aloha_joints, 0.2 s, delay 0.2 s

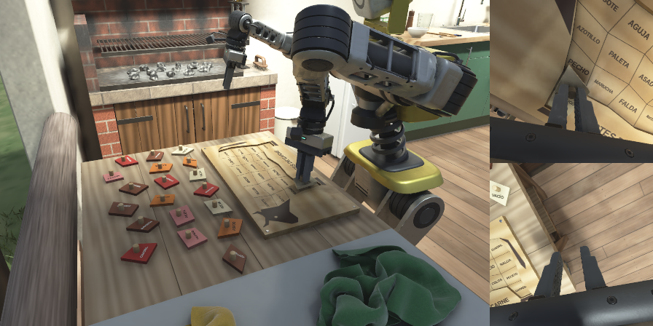R joints 137 104 -116 127 -94 101 33, 315 -422 171, 24 -4 -97, -15 -99 0, 25. L joints 112 5 -118 135 -95 63 152, 235 36 44, 11 6 -99, 45 -89 -1, 11. Torso joints 394. Base. Camera 613 746 498, -26 -84 -47, -95 30 0
[1.963, 0.093, -2.068, 2.348, -1.651, 1.092, 2.660, 0.10, 2.391, 1.815, -2.016, 2.223, -1.642, 1.762, 0.568, 0.23, 0.394, 0.000, 0.000, 0.000]

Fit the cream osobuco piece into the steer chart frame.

[1.953, 0.091, -2.081, 2.347, -1.671, 1.087, 2.667, 0.07, 2.391, 1.815, -2.016, 2.222, -1.642, 1.762, 0.568, 0.23, 0.394, 0.000, 0.000, 0.000]
